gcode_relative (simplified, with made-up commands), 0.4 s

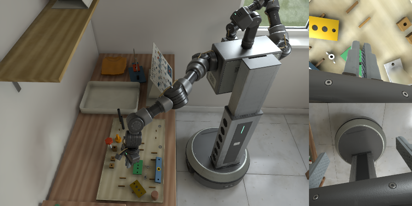R 377 -86 994, 0 0 -100, 0 -100 0, 110. L -351 784 929, -10 24 -97, 93 36 -1, 6. Base. Camera -987 758 2063, 67 -13 -73, -22 -98 -2

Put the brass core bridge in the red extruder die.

T2 G91 G1 X-10.1 Y-6.0 Z-7.5 A-0.1 B0.0 C0.8 S45.7
